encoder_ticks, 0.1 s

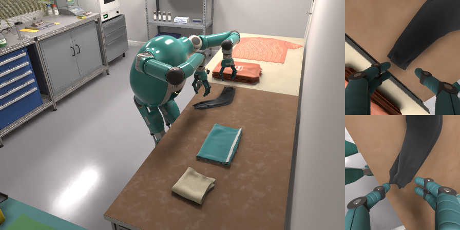R joints 112 43 -70 127 92 -94 107, 351 -26 914, 9 -3 -100, 100 1 9, 51, tips 0 -35 146, 12 33 146, -12 33 147. L joints 73 86 -35 140 -86 98 -49, 359 267 912, 7 6 -100, -51 -86 -9, 50, tips 0 35 145, 12 -33 146, -12 -33 147. Torso joints 405. Base. Camera 1286 -1294 1738, -58 62 -53, 74 67 -3
3328,2543,1250,3490,3096,976,3270,51,0,-35,146,12,33,146,-12,33,147,2877,3031,1648,3636,1068,3163,1492,50,0,35,145,12,-33,146,-12,-33,147,405,0,0,2048

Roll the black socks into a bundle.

3306,2568,1267,3492,3107,982,3004,51,0,-36,145,12,33,146,-12,33,147,2874,3034,1649,3605,1088,3162,1700,50,0,35,145,12,-33,146,-12,-33,147,405,0,0,2048
